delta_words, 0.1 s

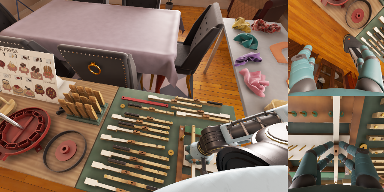R 225 664 168, 0 100 0, -98 0 20, 11, tips 18 -13 131, 19 14 131, -19 13 131, -19 -13 131. L -489 358 19, 0 100 0, 91 0 41, 112, tips 19 66 131, 19 -66 131, -19 -66 131, -19 66 131. Base. Camera 729, 0 79 61, 100 0 0

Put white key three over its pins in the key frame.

R right 0 open 5t500497500i500502500m500502500r500498500 L right 0 B500500500
